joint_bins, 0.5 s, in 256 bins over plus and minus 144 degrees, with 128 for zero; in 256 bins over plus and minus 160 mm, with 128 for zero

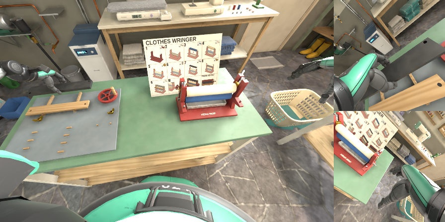R joints 65 94 -58 103 102 -56 -14, 465 -436 253, 0 1 -100, 93 36 0, 96, tips 15 -12 123, 21 106 124, 4 106 125, -13 107 122, -28 104 102. L joints 43 74 -45 63 82 -42 -2, 521 627 100, 1 0 -100, -97 -26 -1, 51, tips 16 -14 124, 23 -80 126, 6 -80 125, -9 -41 58, -21 -39 52. Torso joints 282. Base. Head 6 50. Camera 113 9 546, 57 7 -82, 11 -99 -1

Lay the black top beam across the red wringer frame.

128 128 128 128 128 128 128 255 128 128 128 128 128 128 128 128 128 128 128 128 128 128 128 128 132 128 152 113 121 154 97 127 128 127 128 128 128 128 128 128 127 127 128 128 127 127 128 128 128 128 128 128
